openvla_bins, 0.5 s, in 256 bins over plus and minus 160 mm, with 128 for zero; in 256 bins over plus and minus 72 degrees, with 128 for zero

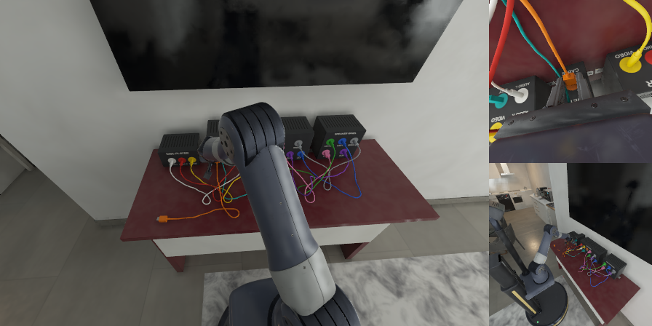R -124 -15 882, -4 14 99, -100 5 -5, 24. Base. Head -6 46. Camera 676, 0 -70 -72

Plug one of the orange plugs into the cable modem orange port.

129 126 115 128 128 128 71 128 128 128 128 128
